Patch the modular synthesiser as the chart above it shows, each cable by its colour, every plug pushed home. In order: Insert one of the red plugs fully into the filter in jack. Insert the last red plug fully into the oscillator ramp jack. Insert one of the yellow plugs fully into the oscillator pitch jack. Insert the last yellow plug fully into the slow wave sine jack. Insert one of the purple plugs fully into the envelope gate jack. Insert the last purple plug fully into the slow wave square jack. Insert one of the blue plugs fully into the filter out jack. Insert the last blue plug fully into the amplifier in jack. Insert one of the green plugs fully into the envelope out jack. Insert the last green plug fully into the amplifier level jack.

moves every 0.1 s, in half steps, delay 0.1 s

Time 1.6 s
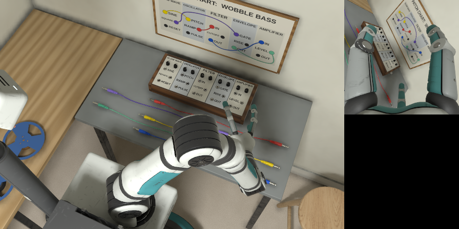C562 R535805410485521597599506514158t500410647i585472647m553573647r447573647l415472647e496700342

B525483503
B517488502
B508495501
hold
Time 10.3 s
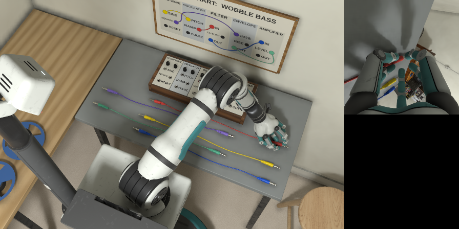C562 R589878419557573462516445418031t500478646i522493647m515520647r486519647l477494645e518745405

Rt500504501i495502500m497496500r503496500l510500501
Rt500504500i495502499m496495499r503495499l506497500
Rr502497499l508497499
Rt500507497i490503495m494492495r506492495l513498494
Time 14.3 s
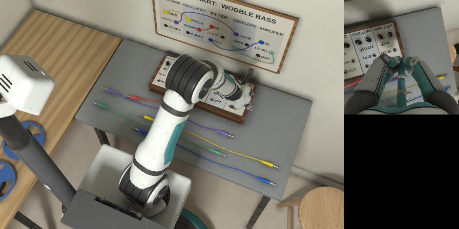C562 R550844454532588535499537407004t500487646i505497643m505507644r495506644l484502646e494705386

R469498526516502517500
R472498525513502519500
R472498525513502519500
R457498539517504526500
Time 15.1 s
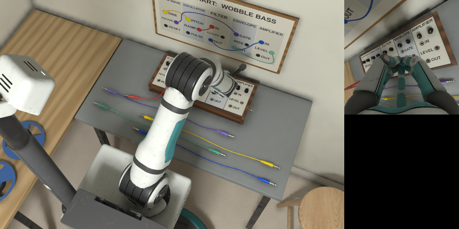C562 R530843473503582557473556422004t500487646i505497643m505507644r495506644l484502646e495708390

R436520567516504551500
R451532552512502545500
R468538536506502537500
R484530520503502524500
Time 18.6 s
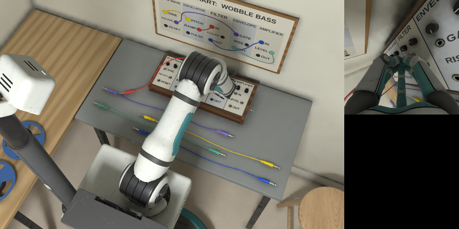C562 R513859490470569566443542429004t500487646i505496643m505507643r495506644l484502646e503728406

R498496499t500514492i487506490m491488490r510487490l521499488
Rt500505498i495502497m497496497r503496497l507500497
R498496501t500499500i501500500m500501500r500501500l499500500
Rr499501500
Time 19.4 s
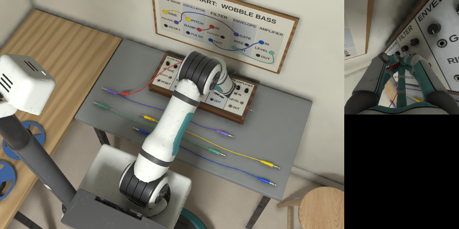C562 R512859491469569565443542429010t500484646i508496644m507510644r494508644l481503647e502727406

R496482507476476470500t500490500i513497502m505508501r492510502l495492500
R496482507476476470500t500493500i514497502m505507502r492510502l496493500
R498484506477478472500t500498500i509498501m504506501r496506501l498494500
R498484506480482475500i504499501m502503501r498503501l500497500
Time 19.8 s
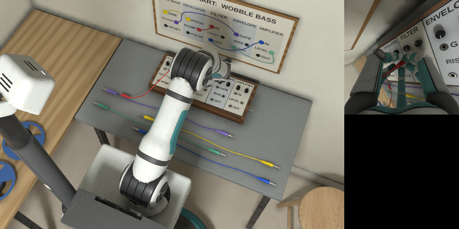C562 R511857492475584548464538415028t500475646i519493645m512516645r487517645l477495646e496723407

R499488502487486481500
R500494500r500500501
hold
hold
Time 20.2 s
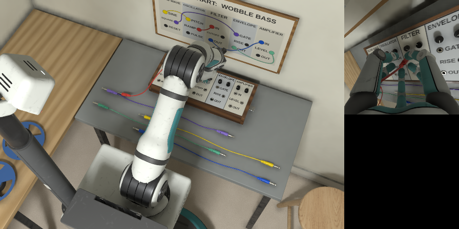C562 R511855493482591537478533408032t500476646i523492646m514519646r485520646l477492646e492722407

hold
hold
R501498496
R501496496
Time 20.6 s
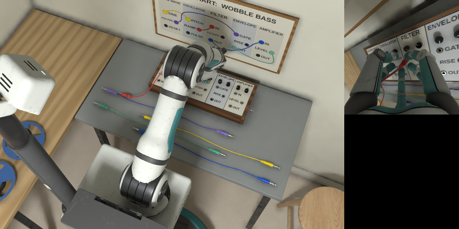C562 R511855493482591537478533408032t500476646i523492646m514519646r486519647l477492646e492722407

hold
hold
hold
Rt500502500i498501500m499499500r502498499l501500500
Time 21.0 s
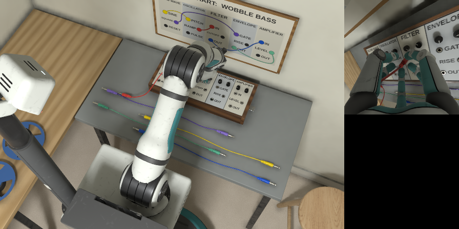C562 R511855493482591537478533408032t500476646i523492646m514519646r486519647l477492646e492722407

Rt500504500i496502500m498497500r503496499l504501500
Rt500504500r503496500
Rt500504500i495501500m497497500l504501500
Rt500504500i495501500m497497500r502497500l504501500
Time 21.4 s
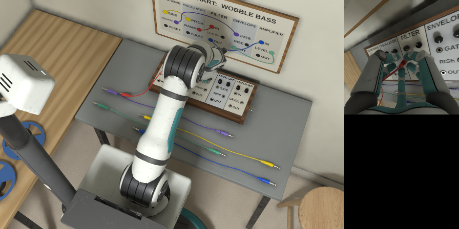C562 R511855493482591537478533408026t500479646i521494647m512517646r488516646l479493646e492722407

Rt500504500i495501500m497497500r503496500l504501500
Rt500504500i495502500m498496500r503496500l504502500
Rt500504500i495502500m498496500r503496500l504502500
Rt500504500i495502500m501500500r503496500l504502500
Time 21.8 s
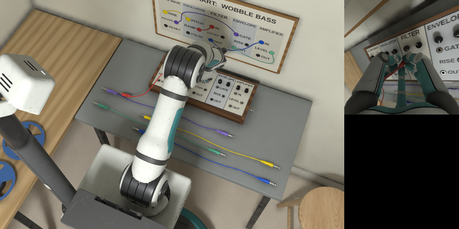C562 R511855493482591537478533408017t500484646i515495647m510514647r491513647l483494646e492722407

Rt500505500i495502500m500501500r503496500l504501500
Rt500505500i494502500r503496500l505501500
Rt500505500i499500499r501499499l505501500
Rt500500499l505502500
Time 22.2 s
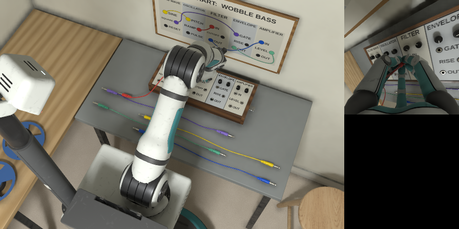C562 R511855493482591537478533408011t500488647i512497648m510514647r493510648l487496647e492722407

Rt500500499l506502499
Rl508502501
Rt500502499i496501498m499498499r502497498l508502500
Rt500518489i475508482m486479484r515479483l526508479
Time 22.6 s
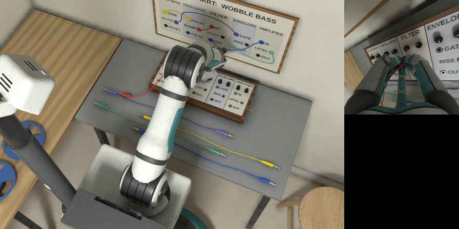C562 R511855493482591537478533408012t500488647i513496647m510514647r493510647l490497649e492722407

Rt500531475i459513461m476466464r524466461l541513453
Rt500537466i454514445m472462449r527462446l546513436
R500498500500500500500i455515446m472462450r527463447l545514440
R499500502
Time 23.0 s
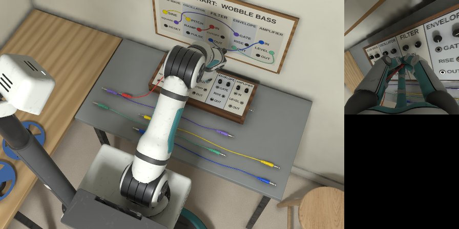C562 R511855492482591536478532408006t500492645i510495646m509511645r495508645l493498647e492722407

R499504504502500499500l544513442
R499508504502500499500r526463448
R499514504502500499500
R499518504503500497500
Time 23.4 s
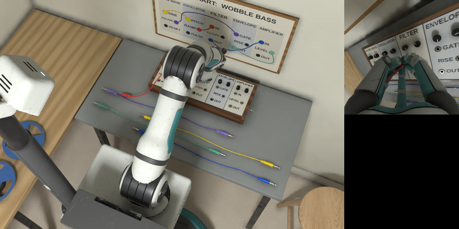C562 R511855492484592535478532408005t500492645i510495646m510511645r495508645l493499647e492722408

R499518504501500496500
R499518504501500496500
R499522504501500496500
R499526504501500496500
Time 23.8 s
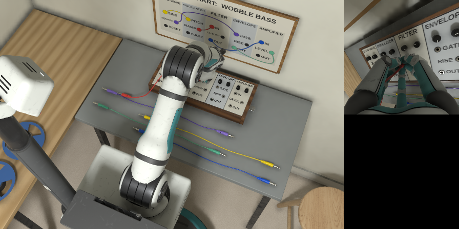C562 R511857492486593534479531407005t500492645i510495646m509511645r495508645l494498647e491723409

R499530504
R499530502502500499500
R499526502
R500524500502500499500
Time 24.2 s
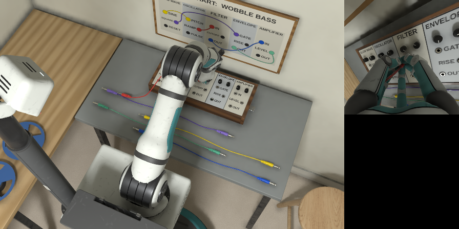C562 R511859492488593534479531407005t500491645i510495646m509511645r495508645l493499647e491724410

R502530501
R502532501
hold
R501528502
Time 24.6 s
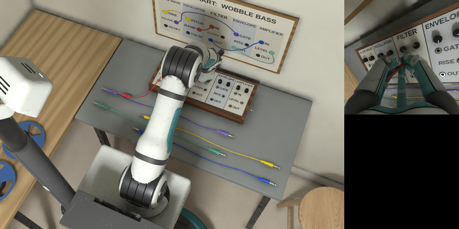C562 R511859492488593534480531407005t500491645i510494646m509510645r495507645l493498647e491724410

R501524502
R501518502
R502516501
hold
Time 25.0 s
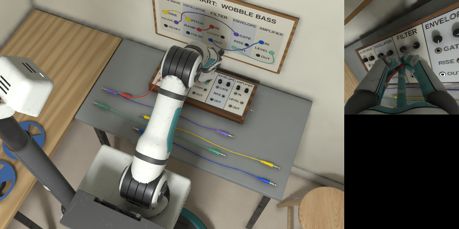C562 R511859492488594533479531407005t500491645i510495646m509510645r495507645l493499647e491724410

R502516501
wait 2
R501508498t500533470i457516451m473465455r525465453l543512448
R501500496500500500500t500518484i472511473m482477475r516477475l528508471
R501498496t500493498i501502495m498500496r499502496l498498494
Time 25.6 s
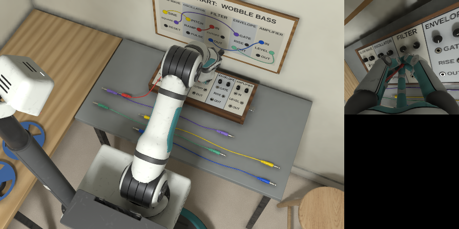C562 R511859492488594533479530407005t500491645i510495646m509510645r495507645l493499647e491724410

Rt500481502i517497501m508513502r489516502l481493500
R499494496t500479503i520497502m510515503r487518503l479492501
R500490494i519496503m510515504r488517504l478492502
R502486492t500495500i508498501m504506501r495507501l491497501
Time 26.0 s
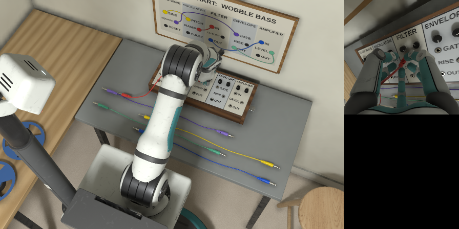C562 R511859492488594533479530407036t500472647i524492646m515521646r485520646l476492646e491723409

R505478489i501499501r499501501l498500501
R508464481t500502500i498500500m499499500r501499500l502501501
R508452473501498498500l502501500
R503446476503484484500l502500500
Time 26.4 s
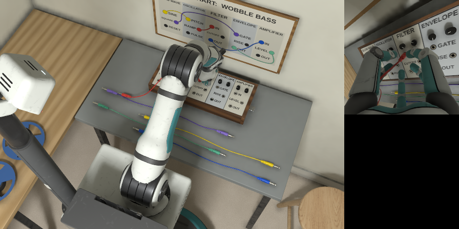C562 R512853489488594533480531407043t500471647i528491647m517524646r483524647l471491647e490720406

R499440483504466472500
R493436488506456464500l501500500
R491436487508454461500
R484440485508452461500
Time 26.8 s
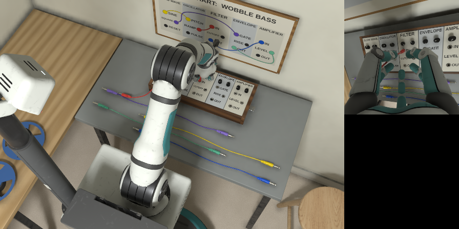C562 R512840486500593536511536407042t500471647i528491647m517523646r483524646l473491647e485710399

R475444484505450462500
R465452485505448464500
R453462488504448466500
R445474488503446468500
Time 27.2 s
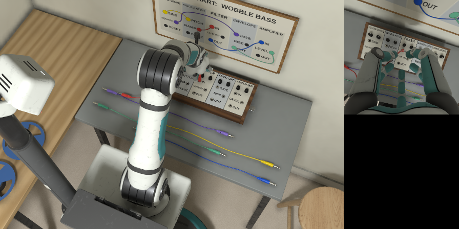C562 R506829483511590542554531422042t500471647i528491647m517523646r483524646l473491647e477701389

R443484489503446468500
R440492491503446470500
R440494491502446471500
R444498492504448474500
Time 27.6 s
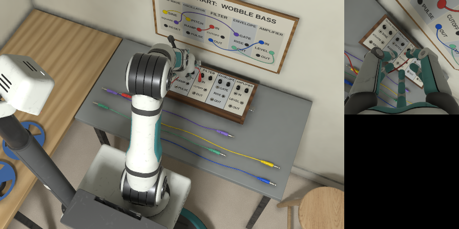C562 R493826482513586550586515451042t500471647i528491647m517523646r483524646l473491647e471697384

R448500493502454478500
R454502493501460482500
R460502494503466484500
R466502494504470487500
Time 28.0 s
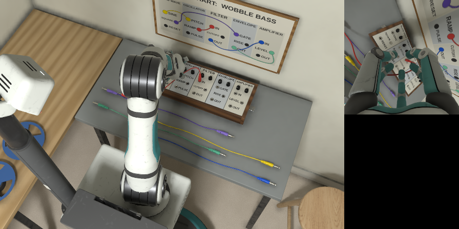C562 R483826481509583555599500483042t500471647i528491647m517523646r483524646l473491647e467695382

R468502495504472487500
R466504496504470487500
R451508496506456481500
R437514494505444476500
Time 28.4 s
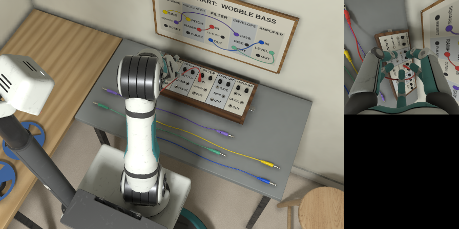C562 R475827481504581559599490507042t500471647i528491647m517523646r483524646l473491647e466695382

R433518495507438477500
R434524497506436479500
R435530500508436479500
R437534502510436480500
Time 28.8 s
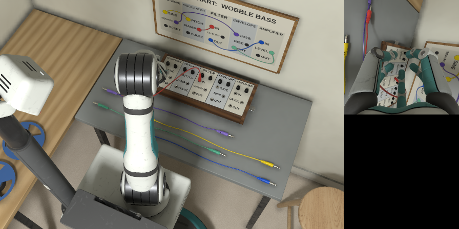C562 R461832481490578561582472549042t500471647i528491647m517523646r483524646l473491647e464697385

R441542503510436482500
R444548506511436484500
R445552509512436487500
R449554510512436489500
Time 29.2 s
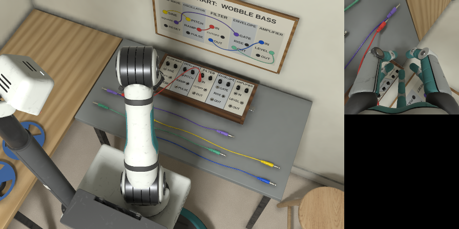C562 R447842482471576558546458578042t500471647i528491647m517523646r483524646l473491647e463703395

R451554510513436491500
R453554509515438492500
R460546507514448494500
R471534506511462497500
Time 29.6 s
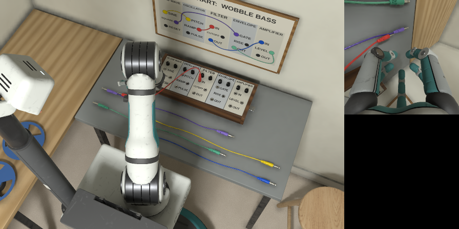C562 R436854485452574547503448585042t500471647i528491647m517523646r483524646l473491647e464714408

R482518503506476500500
R492508500504488499500
R498502499
R501500498500500500500
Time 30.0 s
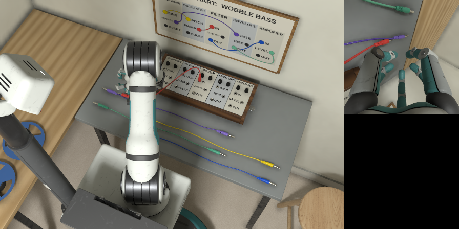C562 R432858486445572542489444582042t500471647i528491647m517523646r483524646l473491647e464720414

R501498498
hold
hold
R492510498497498495500
R483526495491496489500
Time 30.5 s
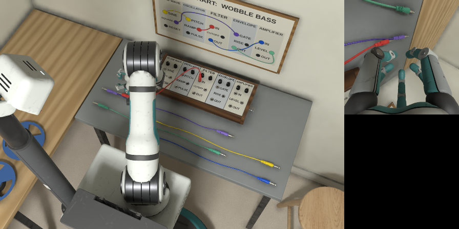C562 R432858486445572542490444582042t500471647i528491647m517523646r483524646l473491647e464721414

R478546496486494483500
R480558496485492479500
R488558497
R499546498497498495500
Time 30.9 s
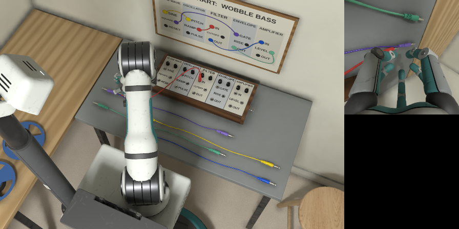C562 R428868485452581533480453586042t500471647i528491647m517523646r483524646l473491647e459726417

R503528497
R501514498
hold
hold
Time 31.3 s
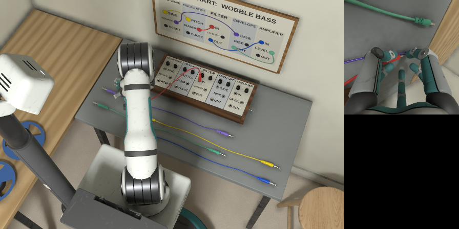C562 R427875485454583531478455587042t500471647i528491647m517523646r483524646l473491647e458731421

hold
hold
hold
R503504497t500502500i498501500m499499500r501499500l502501500
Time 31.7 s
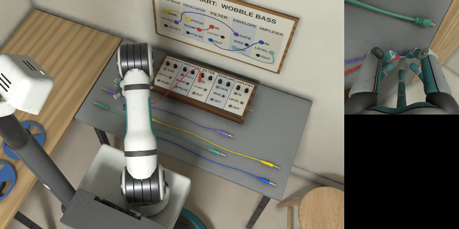C562 R427875485454583531478455586042t500471647i528491647m517523646r483524646l473491647e458731421

R503508497t500506500i495502500m497496500r503496500l505502500
R503508497t500509500i492503500m495493500r505493500l508503500
R501506496t500511500i490503500m494491500r506491500l510503500
R501504496t500511500i489504500m493490500r507491500l511504500
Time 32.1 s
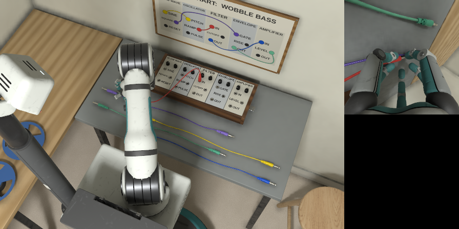C562 R428877485454583531478455586034t500476647i524492647m515520647r485521647l477493647e458732421

Rt500506500m495493500r506491500l506501500
R501500498t500507499r503495500l509501499
Rt500504498i497501499m499498499r501498499l507499497
R501498498t500511495i489503494m493491494r506492494l518502492
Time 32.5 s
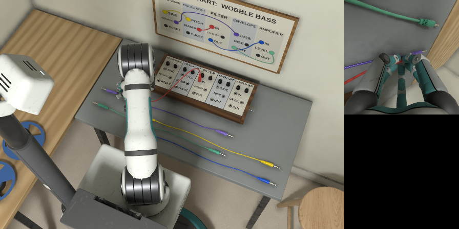C562 R428878485454583531478455587014t500484648i514496647m509512647r492511647l480497649e458733422

Rt500517490i481506487m488484487r511485487l527504484
Rt500519489i479507485m487482485r513483486l530504482
R501496498i483507488m489485488r511487489l528501483
R499488498t500512493i489505493m493490493r507492494l522499488
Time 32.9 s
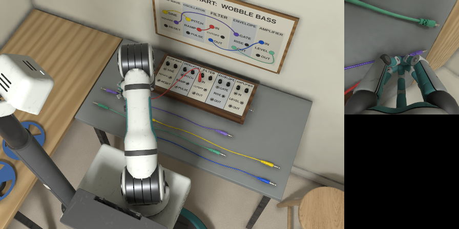C562 R428878485454583531478455587003t500488646i507496644m505507644r495506643l483502647e458733422

R499478498t500510495i492504495m494492495r505494496l519498491
R499466498t500506497i497502498m497497498r502499499l513497494
R501454498
R501446498
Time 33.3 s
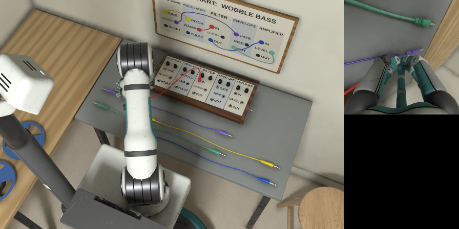C562 R427874485454583532478455586004t500488647i508496644m506507645r495506643l483502648e458730420

R501444498t500508496i494503497m496495497r503497498l515497493
R501452498t500509495i493503496m495494496r504496497l517498492
R501466496i492504495m494493495r505495496l518498491
R501482496t500510494i491504494m493492494r505494496l519498491
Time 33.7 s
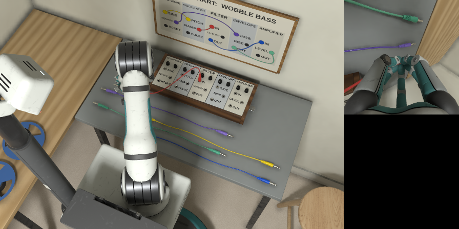C562 R427863485454583532478455586005t500488647i509496645m506508645r495506643l483502648e458722415

Rt500511494i490504494m493491493r506494495l520499490
R501498498t500507497i496502498m497496497r502499499l514497494
Rt500506497l513497494
hold
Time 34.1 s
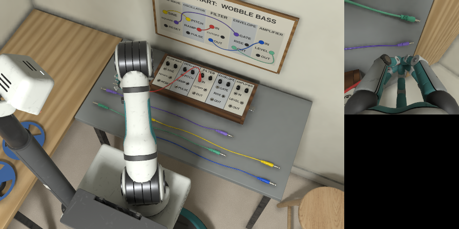C562 R427861485454583532478455586004t500488647i508496645m506508645r495506643l483502648e458720413

Rt500508496i495503497m496495497r503498499l515497494
R503496497i493503496m495494496r503496498l516498493
R507488498504498495500t500510495i492503495m494492495r504495497l517498492
R511476497508496486500t500509495i493503496m494493495r504496497
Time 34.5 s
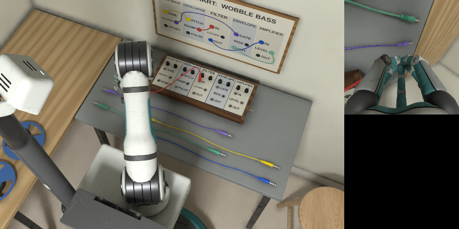C562 R427861485454583532478455586005t500487647i509496645m506508645r495506644l483502648e458720413

R525460495516490475500t500507496i496502497m496496497r502499498l514497494
R540448493521486465500
R556452494521486458500i496502498r502499499
R568464497518486453500i495503497m496495497r502498499
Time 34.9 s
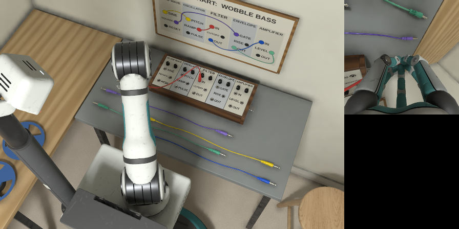C562 R433853485466586538464451579005t500487647i509496645m506508645r495506644l483502648e457713407

R575476499514486452500t500508496i494503497m495494496r503497498l516497493
R575482499512488452500
R558486501509492463500l515497493
R534492500504494478500t500507496i495502497m496495497
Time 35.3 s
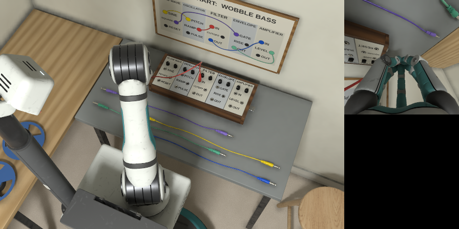C562 R449847485492589546441459569005t500487647i509496645m506508645r495506644l483502648e457707400

R521498498500496485500i496502497r502499499l514497494
R518498497500498487500m497496497l513497494
R518498497499498489500t500506497i496502498l513497495
R518496497499498489500t500507497m496495497l514497494
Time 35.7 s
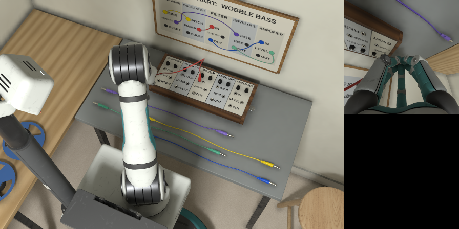C562 R455846486503588547433466566005t500487647i509496645m506508646r495506644l483502648e457706399

R520496497499498489500t500507496i495503497m495494496r503498498l515497493
R517496499499498489500l515497494
R517496499500498487500t500506496i496502497m496496497r502499499l513497494
R518496497500498487500
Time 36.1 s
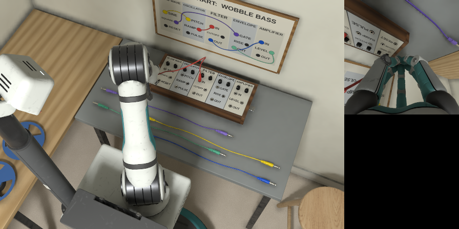C562 R459846486509588547430472565005t500487647i509496645m506508646r495506644l483502648e457706399

R538494499499494477500t500507497i495502498m496495497r502498499l514497494
R568494502495490459500t500509495i493503496m494493495r504496497l517498492
R587496503492490450500t500511494i490504494m493491493r505494495l519499490
R591498504487490446500t500510494i492504494m494492494r504495496l518498491
